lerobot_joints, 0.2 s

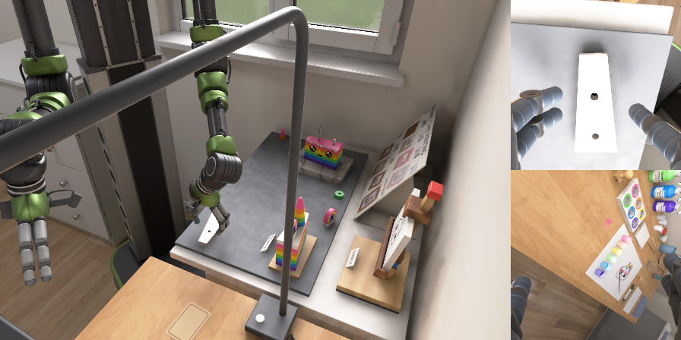R joints 17 6 101 -8 -106 -12, 565 -387 296, 62 -19 -76, 77 -1 64, 126, tips 0 -75 146, 12 74 147, -12 74 147. L joints -24 13 52 30 -91 46, 402 20 53, 2 1 -100, -87 -48 -2, 65, tips 0 42 145, 12 -41 147, -12 -41 146. Torso joints 823. Base. Camera 1140 -315 835, -67 45 -59, 56 83 0
{"right_j1.pos": 17.4, "right_j2.pos": 6.3, "right_j3.pos": 101.0, "right_j4.pos": -8.0, "right_j5.pos": -105.6, "right_j6.pos": -12.3, "right_grip.pos": 100, "right_thumb_x.pos": 0.0, "right_thumb_y.pos": -74.9, "right_thumb_z.pos": 145.6, "right_index_x.pos": 11.5, "right_index_y.pos": 73.7, "right_index_z.pos": 146.7, "right_middle_x.pos": -11.5, "right_middle_y.pos": 73.7, "right_middle_z.pos": 146.7, "left_j1.pos": -24.1, "left_j2.pos": 12.7, "left_j3.pos": 52.3, "left_j4.pos": 29.9, "left_j5.pos": -90.5, "left_j6.pos": 46.4, "left_grip.pos": 52, "left_thumb_x.pos": 0.0, "left_thumb_y.pos": 41.8, "left_thumb_z.pos": 145.4, "left_index_x.pos": 11.5, "left_index_y.pos": -40.8, "left_index_z.pos": 146.5, "left_middle_x.pos": -11.5, "left_middle_y.pos": -40.6, "left_middle_z.pos": 146.2, "t1.pos": 822.9, "forward.pos": 0.0, "left.pos": 0.0, "turn_left.pos": 0.0}

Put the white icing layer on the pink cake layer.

{"right_j1.pos": 17.4, "right_j2.pos": 6.3, "right_j3.pos": 101.0, "right_j4.pos": -8.0, "right_j5.pos": -105.6, "right_j6.pos": -12.2, "right_grip.pos": 100, "right_thumb_x.pos": 0.0, "right_thumb_y.pos": -74.8, "right_thumb_z.pos": 145.6, "right_index_x.pos": 11.5, "right_index_y.pos": 73.6, "right_index_z.pos": 146.8, "right_middle_x.pos": -11.5, "right_middle_y.pos": 73.6, "right_middle_z.pos": 146.8, "left_j1.pos": -23.9, "left_j2.pos": 12.7, "left_j3.pos": 52.2, "left_j4.pos": 29.9, "left_j5.pos": -90.5, "left_j6.pos": 46.2, "left_grip.pos": 52, "left_thumb_x.pos": 0.0, "left_thumb_y.pos": 41.7, "left_thumb_z.pos": 145.5, "left_index_x.pos": 11.5, "left_index_y.pos": -40.8, "left_index_z.pos": 146.5, "left_middle_x.pos": -11.5, "left_middle_y.pos": -40.4, "left_middle_z.pos": 146.2, "t1.pos": 822.9, "forward.pos": 0.0, "left.pos": 0.1, "turn_left.pos": 0.0}
